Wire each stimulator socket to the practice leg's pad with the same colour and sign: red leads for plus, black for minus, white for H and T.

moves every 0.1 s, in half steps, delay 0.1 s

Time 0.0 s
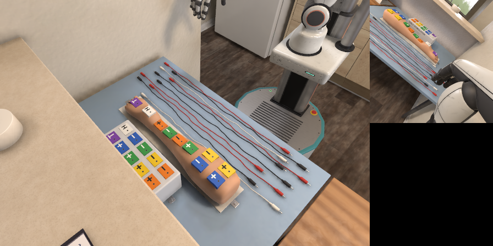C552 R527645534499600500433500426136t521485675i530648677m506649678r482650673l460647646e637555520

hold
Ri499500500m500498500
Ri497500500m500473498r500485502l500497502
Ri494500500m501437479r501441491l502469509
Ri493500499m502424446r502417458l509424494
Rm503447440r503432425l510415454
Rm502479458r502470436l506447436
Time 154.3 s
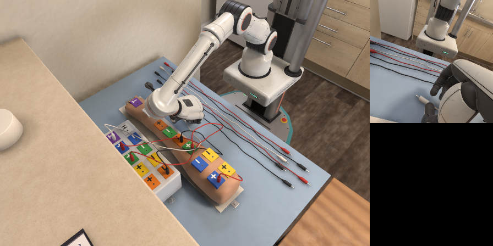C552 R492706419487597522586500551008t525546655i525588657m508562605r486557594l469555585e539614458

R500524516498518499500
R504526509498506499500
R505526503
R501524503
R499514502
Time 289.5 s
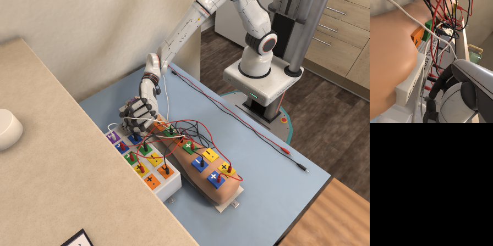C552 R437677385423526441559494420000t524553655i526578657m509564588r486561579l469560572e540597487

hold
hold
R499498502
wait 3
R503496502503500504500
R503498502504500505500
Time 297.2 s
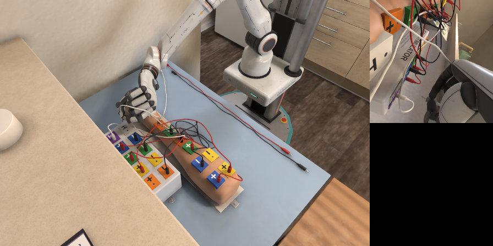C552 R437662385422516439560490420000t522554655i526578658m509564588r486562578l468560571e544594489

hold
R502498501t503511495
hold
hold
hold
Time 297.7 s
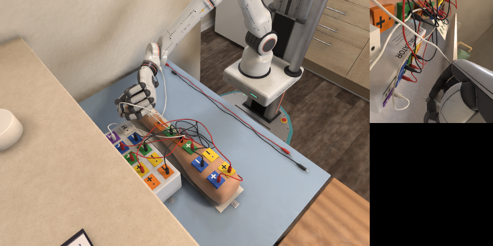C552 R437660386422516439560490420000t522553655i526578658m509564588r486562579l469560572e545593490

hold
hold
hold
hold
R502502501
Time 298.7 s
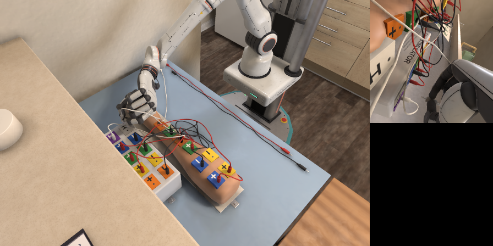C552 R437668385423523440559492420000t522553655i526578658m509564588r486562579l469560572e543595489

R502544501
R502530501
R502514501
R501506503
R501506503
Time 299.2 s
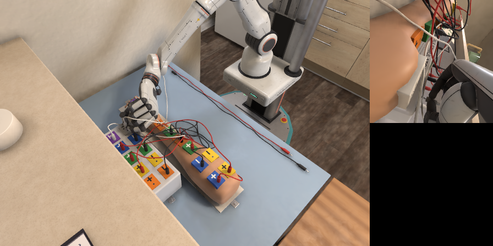C552 R438678386424526441559492420000t522553655i526578658m509564588r486562579l469560572e540597487

R502504501501500498500
R502504501t503513494i502488493
Rt504514493i503486492
Rt504516492i503484491
Rt505518490i504482489
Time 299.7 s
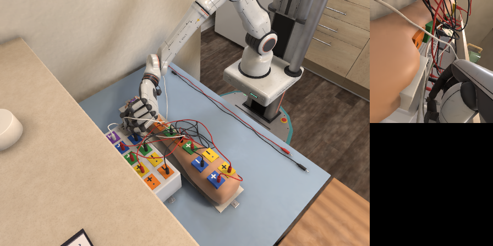C552 R438679386424527441559492420000t522554655i526578658m509564588r486562579l469560572e539597487

Rt505520490i504481488
Rt505521489i504480487
R502498501
R502492501
R501492503508500498500
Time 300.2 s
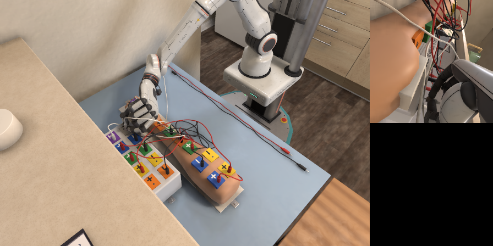C552 R438678385424527441559492420000t522554655i527578658m509564588r486562579l469560572e539597487

R501492503516500493500t505517491i502483489
R502494501513500493500t504513493i501486492m500500499r499500499
R502500501t504511494i502488493
R502504501t503510495i502489494
R502504501m500500501
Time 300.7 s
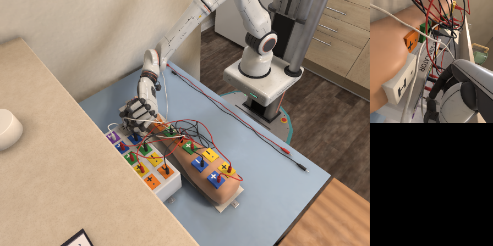C552 R438678386425534444559496419000t523554655i526578658m509564588r485561579l468560572e541596487

hold
hold
R501502503
hold
R501502503
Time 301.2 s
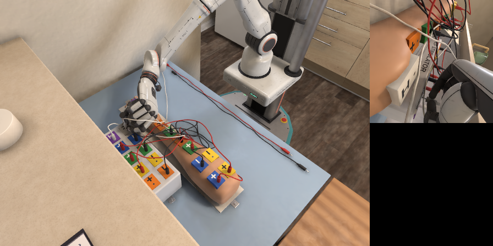C552 R438679386425534444559496419000t522553655i526578658m509564589r485561579l468560572e541596487

hold
Rt503512494i502488493
Rt504514493i503486492
Rt504517492i503484491
R500500500t504518490i504482489
Rt504520489i504480488
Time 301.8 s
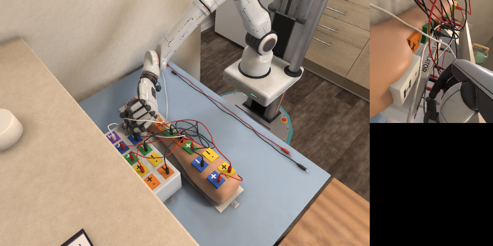C552 R438679386425534443559496419000t522554655i526578658m509564589r485561579l468560572e541596487

Rt505521488i505480487
R502502501
hold
hold
R500504500
R499506502
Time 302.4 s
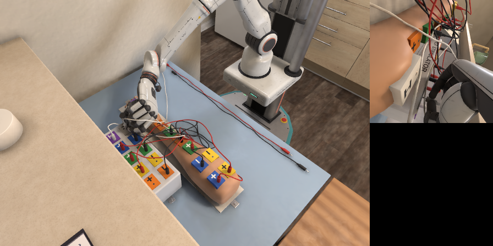C552 R438679386425534443559496419000t522554655i526578658m509564589r485561579l468560572e541596487

R501508503
R501508503
hold
hold
R501500503t505523487i505477485
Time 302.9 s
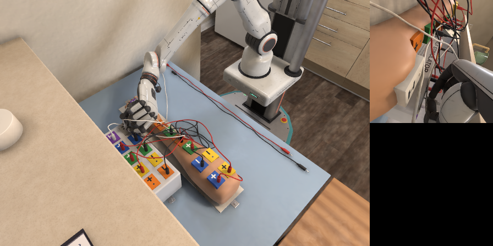C552 R437680386425534443559496419000t522554655i526578658m509564589r485561579l468560572e540597487

R501498503t504519490i504482489
Rt501507497i501493497
Rt500499500i500501500l500500501
Rt500498500l500500501
Rt500498500i500502500l501500500
R500496500t500497500i499502500l501500500
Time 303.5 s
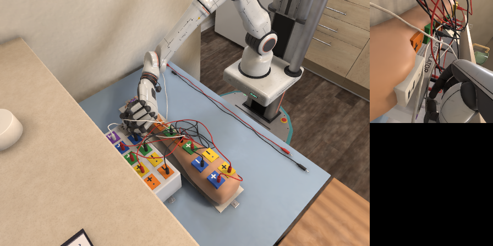C552 R437680386425534444559496419000t522553655i526580658m509564589r485561579l468560572e540597487

Rt501495500i499507499m500499503r500499502l501499501
Ri499507499m500499508l500500504
Rt502498500i500504499m500499508r501497509l501498505
Rm499500509r500498505l502497508
R502498501499500502500i500499500m499499508r500498509l501498505
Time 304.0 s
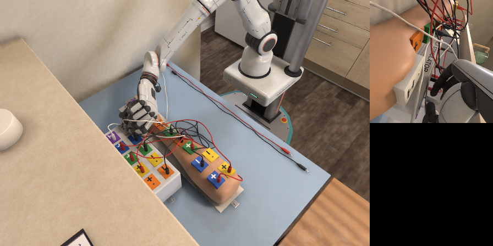C552 R437680386425534444559496419006t523547655i525587657m509563596r485559583l468559575e540597487

R498492499497500510500m500500503r500499507
R495488497495500518500m500500503r500499506l501500502
R497490498497500514500m500500503l501500502
Rl501500502
Rm500500502l500500502
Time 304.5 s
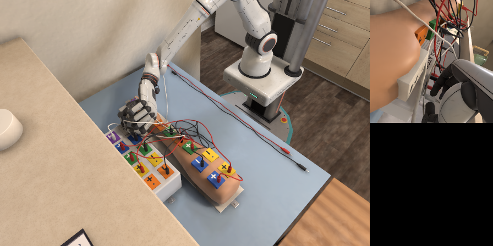C552 R436678385422526443559500419006t524548655i525587657m509562603r486557593l469556582e540597487

Rt500503499i500496499l501499502
Rt500505499i501494499
hold
Rt500503500i500498500
Rt500498500
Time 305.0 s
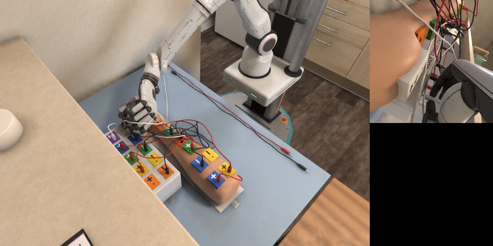C552 R436678385422526443559500419000t524552654i526582657m509562605r486557594l470555584e540597487

Rt501506497i501491496m500500498r500500498l500500499
Rt502516492i503483491m500499495r500500496l501500496
Rt504523488i505477486r500500496
Rt503522488m500500495r500500496l501501496
Rm500500495r500500496l501501496
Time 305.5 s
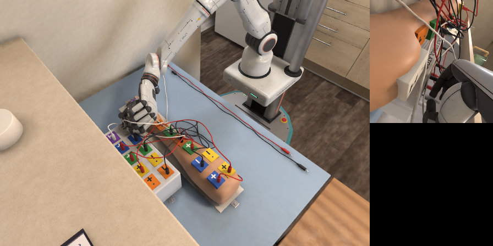C552 R436678385422526443559500419000t525554653i526579656m509561600r486557590l470556581e540597487

Rr500501496
Rm500500496r500501496l500501497
Rm500500496r500501496l500501497
hold
R501502503m500501496r500501497l500501497
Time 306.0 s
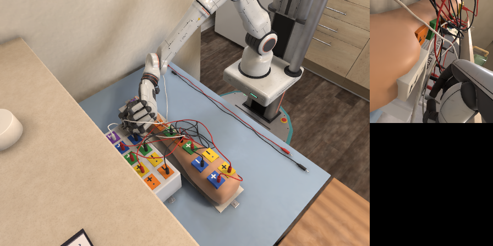C552 R436678385422526443559500419000t524554653i526579656m509561593r486557583l470558575e540597487

R501508503
R501512503m500502498r499502498l500501498
R501514503
R501518503
R501520503t504521489i505478487m500501499r500502499
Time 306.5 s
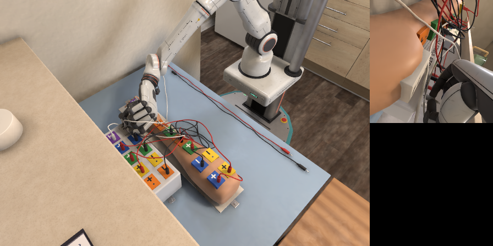C552 R436679385422526443559499419000t523554653i526580656m509563590r486559580l469559572e540597486

R500524504
R500520504
hold
hold
R500512504502498501500t505520490i505479488
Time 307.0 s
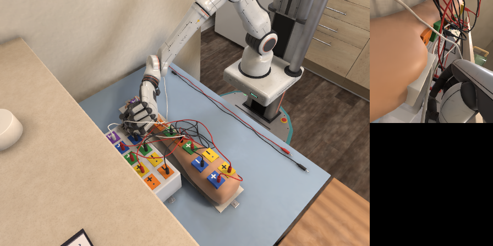C552 R437680385422526443559499419000t523555653i526580656m509564589r486561580l469559572e539598486

R500506504t504519490i504480488
R499502502t504513493i503486492m500499504r500499502l501499502
R501496507t502501498i501498497m500497510r500496505l501498508
R516476529t501493501i499507500m500499509r500497512l501498507
R529454558501498503500t500491501i498507500m499498511
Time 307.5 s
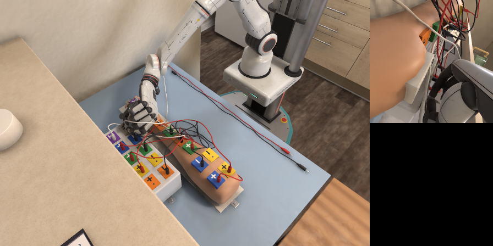C552 R437680386423526442560500420000t525554653i526581656m509562596r486558584l469557577e539597487

R532446589508488507500i498506500m499500507l501498504
R529460611516478512500i500502501m500499505r500500503l501498504
R521476622523472513500m500501502
R518484627530468512500i500499500l500500502
R513492627536468509500t500501501
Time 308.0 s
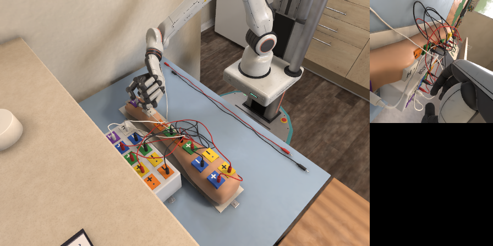C552 R445670412431527433572515432009t524545654i525588657m509561605r486557594l470555583e550589499

R512498626541470505500l500501501
R510502625546470503500t500501500
R508504624550472501500
R507508621553474495500
R508512620557478493500
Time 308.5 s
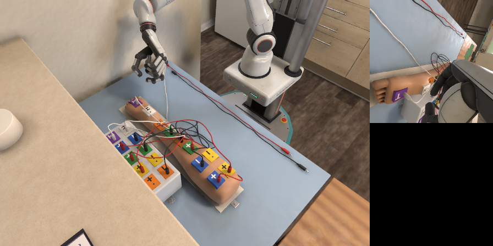C552 R449671445449551431585539466008t524546655i525588657m509562605r486557594l470556584e552588506

R507516619561480489500
R507518614562482487500
R507526610564486484500
R507532605566488480500
R505540597567492478500
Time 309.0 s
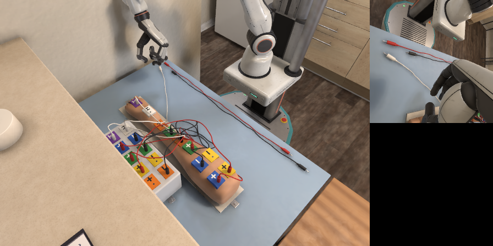C552 R453679477467586460592538504007t524546654i525588657m509562605r486557594l470556584e546590506

R503550589567492478500
R503562575567492476500
R504568562562494475500
R501576542553494479500
R500572525537494487500
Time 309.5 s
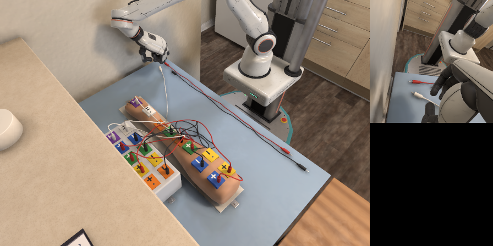C552 R454695501488599512596508526007t524546654i525588657m509562605r486557594l470556584e531601499

R503546511520496493500
R503512504508498498500
hold
hold
hold
